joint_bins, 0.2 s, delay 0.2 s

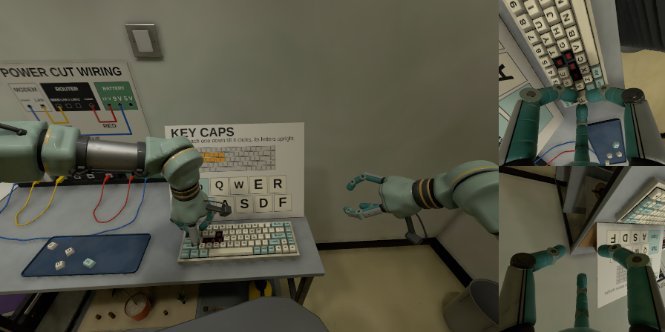R joints -14 59 40 134 108 -98 -7, 395 -406 130, 65 27 -71, 26 80 54, 56, tips 0 -36 147, 31 18 147, -31 18 146. L joints 106 13 -113 101 -100 81 -123, 459 16 67, 0 0 -100, -100 3 0, 15, tips 0 15 133, 14 -8 133, -14 -8 133. Torso joints 265. Base. Camera 108 -27 535, 77 -22 -60, -28 -96 0

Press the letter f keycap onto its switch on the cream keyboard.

128 128 128 128 128 128 128 100 128 128 128 128 128 128 128 128 128 127 125 128 127 127 127 129 0 128 128 128 128 128 128 128 128 128 128 128 128 128
